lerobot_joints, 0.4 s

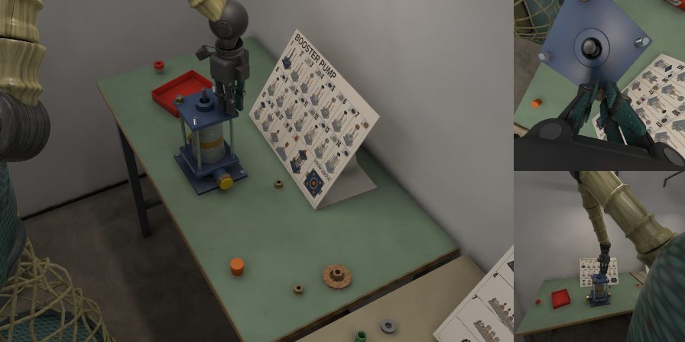R joints 138 -4 -50 127 58 -42 29, 467 -538 242, 0 1 -100, 87 -49 0, 15. Torso joints 706. Base. Camera -584 -813 1112, 69 14 -71, 20 -98 0
{"j1.pos": 137.7, "j2.pos": -4.3, "j3.pos": -50.4, "j4.pos": 127.5, "j5.pos": 57.7, "j6.pos": -41.6, "j7.pos": 29.2, "grip.pos": 14, "t1.pos": 705.6, "forward.pos": 0.0, "left.pos": 0.0, "turn_left.pos": 0.0}

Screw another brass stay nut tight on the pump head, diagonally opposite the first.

{"j1.pos": 129.7, "j2.pos": -10.4, "j3.pos": -57.4, "j4.pos": 127.3, "j5.pos": 66.9, "j6.pos": -50.8, "j7.pos": 76.1, "grip.pos": 10, "t1.pos": 704.9, "forward.pos": 0.1, "left.pos": 0.0, "turn_left.pos": 0.0}
